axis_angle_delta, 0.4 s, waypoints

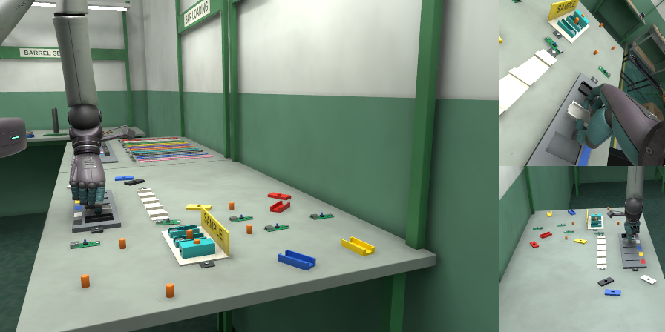R 318 122 13, -8 10 -99, 42 -90 -13, 13, tips 18 27 107, 17 65 108, 6 45 63, -10 43 56, -22 42 51. Base. Camera 728 -808 302, -5 98 -19, 100 5 -1

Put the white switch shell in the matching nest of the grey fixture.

position: 0.0 -0.2 -0.4; rotation: -0.54 -0.84 0.04 3.9; gripper: 0.0; thumb: 0.0 0.6 -0.3; index: 0.1 -0.8 -0.3; middle: 0.0 0.0 0.0; ring: 0.0 0.0 0.0; little: 0.0 0.0 0.0
